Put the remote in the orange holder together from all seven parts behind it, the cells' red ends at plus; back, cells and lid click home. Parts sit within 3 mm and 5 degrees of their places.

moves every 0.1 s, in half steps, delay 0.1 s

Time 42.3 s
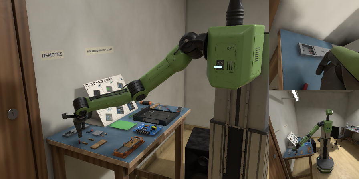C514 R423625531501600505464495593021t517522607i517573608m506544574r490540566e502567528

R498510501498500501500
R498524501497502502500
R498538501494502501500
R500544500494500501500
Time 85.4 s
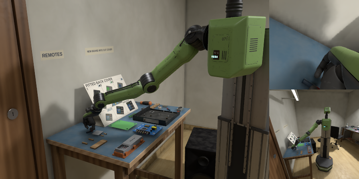C514 R429634565500600499431501572009t517529606i518564608m506543575r490540566e518563553

R500508500
hold
hold
hold
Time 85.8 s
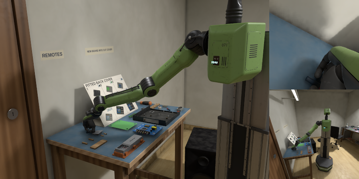C514 R429637565500600500431500572009t517530606i518564608m506543575r490540566e518568554

hold
Rt500505500i500495500
hold
hold
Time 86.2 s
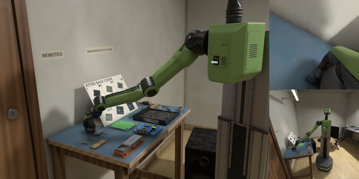C514 R429637565500600500431500572006t517531606i518562608m506543574r490540566e518568554

Ri501495500
Rt500501500i501495500
Rt500501500i501495500
Rt500502500
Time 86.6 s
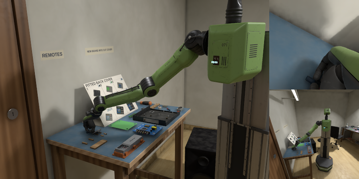C514 R429637565500600500431500572000t517535606i519557608m506543574r490540566e518568554

Rt500500499i500499499
Rt500503498i500496497m500500498r500501498
Rt501506497i501493496m500500497r500500497
Ri501493496m500500497r500500497
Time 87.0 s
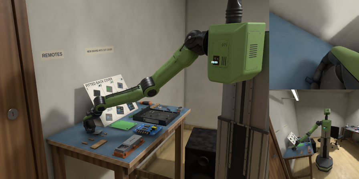C514 R429637565500600500431500572000t517535606i519556608m506543574r490540566e518568554

Rt501508496i501492496m500500497r500500497
Rm500500497r500500497
Rm500500497r500500497
Ri502492496m500500497r500500497
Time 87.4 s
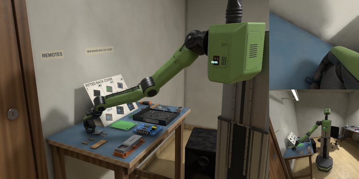C514 R429637565500600500431500572000t517535606i519555608m506544570r490540562e518568554

R500496500
R500484500m500500497r500501497e500484500
R500466500e500466500
R500452500m500500497e501454502
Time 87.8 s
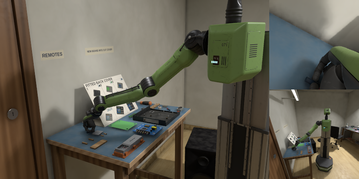C514 R429636565500600500431500572000t518535606i520555608m506544567r490541558e519567554

R503448501m500501498r500501499e502456503
R503450501e502454503
R500462500e499458498
R500480500i500492495m500501499r500501499e499474498
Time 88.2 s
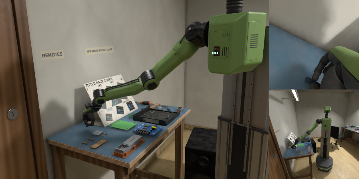C514 R429625565500600500431500572000t518535606i520555608m506544564r490542556e519557554

hold
hold
hold
hold
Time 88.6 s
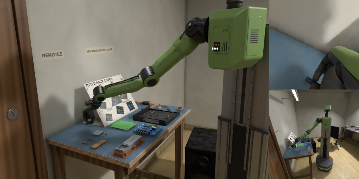C514 R429623565500600500431500572001t518535606i519555608m506545563r490543555e519554554

hold
B500500506
B500500518
R501498497 B500500536
R500498496 B500500551
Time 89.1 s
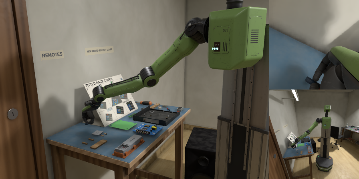C514 R428623562500600500429500571001t518535606i519555608m506545563r490543555e518554552

R499498494 B500500563
B500500569
B500500572
R503500501 B500500569
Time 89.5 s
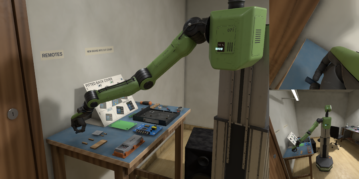C514 R420623523500600499417500556001t518535606i519555608m506545563r490543555e509554529

B500500563
B500500553
B500500539
R499500503 B500500522
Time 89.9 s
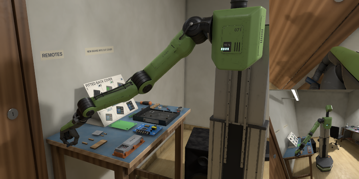C514 R420623490500600500408500540001t518535606i519555608m506545563r490543555e507554513

hold
R499500505
hold
hold
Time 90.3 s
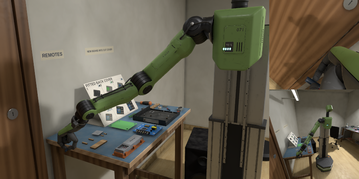C514 R421623486500600500408500538001t518535606i519555608m506545563r490543555e507554511

hold
R512500500500502500500
R526500506501504502500
R549498509501506502500
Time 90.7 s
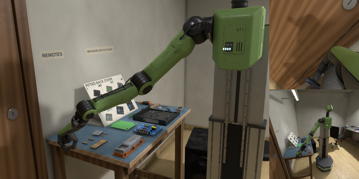C514 R421623486500600500408500539001t518535606i519555608m506545563r490543555e507554512

R568496509501506502500
R588496509501508502500
R601494511501508502500
R611490512500508500500
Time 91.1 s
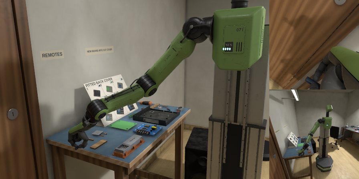C514 R434622488498600501410498543001t518535606i519555608m506545563r490543555e514560525

R617488515500508500500
R621484518499508498500
R620480520501506497500
R614478522500506496500
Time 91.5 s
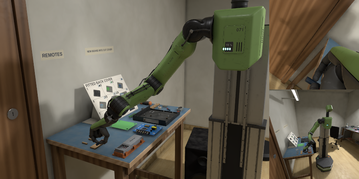C514 R458619492497600501412497548001t518535606i519555608m506545563r490543555e524562541

R604478521498506497500
R582482517498506497500
R558486513
R531492505
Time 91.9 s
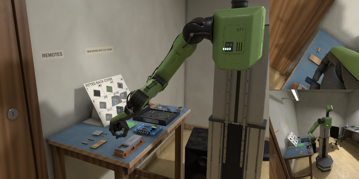C514 R479614497498600500414499551001t518535606i519555608m506545563r490543555e531561553

hold
R501502497
hold
hold
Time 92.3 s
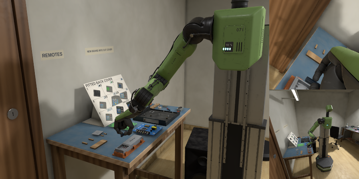C514 R483613498499600500415500552001t518535606i519555608m506545563r490543555e532561554

hold
R500500500
R499500503
hold
hold
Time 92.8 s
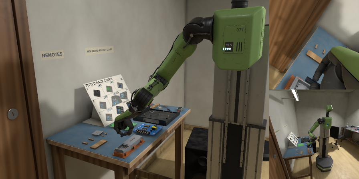C514 R483613498499600500415499552001t518535606i519555608m506545563r490543555e532560555

hold
R500504500
R500518500e500518500
R500534500e500534500
R502548499e502546499
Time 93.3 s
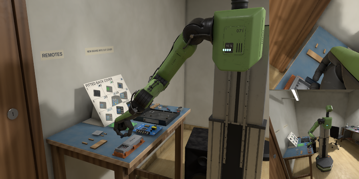C514 R483617499499600500415500552001t518535606i519555608m506545563r490543555e532564555

R501552497e502548499
R502552499e502548499
R502542499e498544501
R500526500e497536502
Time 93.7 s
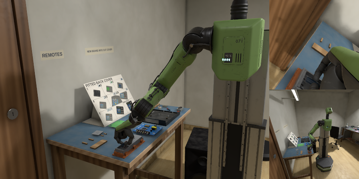C514 R483628498500600500414500552001t518535606i519555608m506545563r490543555e533574555

R499510498
hold
hold
hold
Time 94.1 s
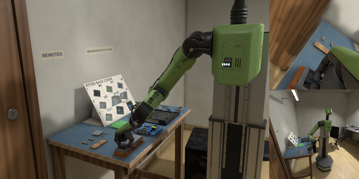C514 R483629498499600500414500552001t518535606i519555608m506545563r490543555e532576555

Rt500508497i502491494
Rt500505498i501495497
Rt500501500i500499500
Rt500499500i500501500
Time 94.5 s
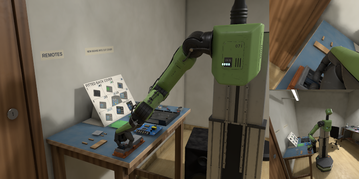C514 R483629498499600500415500552001t517535606i519555608m506545563r490543555e532576555

Rt500497500i499503500
Rt500495501i499504500
Rt500497500i499507500m500499503r500499503
Rt500499500m500498507r500499505
